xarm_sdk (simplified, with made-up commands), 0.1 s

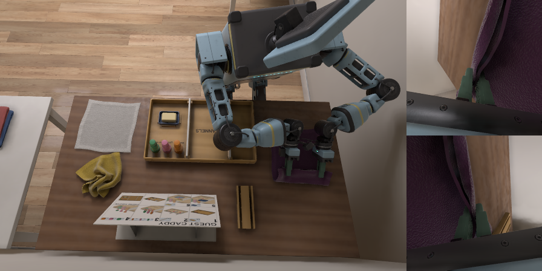R 542 23 37, 80 -17 -58, 57 -11 82, 8. L 577 165 36, 80 -15 -58, -57 13 -81, 8. Base. Camera 764 -419 1157, -38 8 -92, 18 98 1
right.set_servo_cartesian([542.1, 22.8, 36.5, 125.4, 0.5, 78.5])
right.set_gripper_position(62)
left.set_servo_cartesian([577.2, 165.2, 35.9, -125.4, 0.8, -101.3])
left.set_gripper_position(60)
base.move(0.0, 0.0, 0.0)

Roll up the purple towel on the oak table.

right.set_servo_cartesian([535.8, 24.4, 31.3, 130.0, 0.7, 78.5])
right.set_gripper_position(39)
left.set_servo_cartesian([572.3, 166.4, 30.6, -130.0, 0.7, -100.9])
left.set_gripper_position(41)
base.move(0.1, 0.1, 0.0)
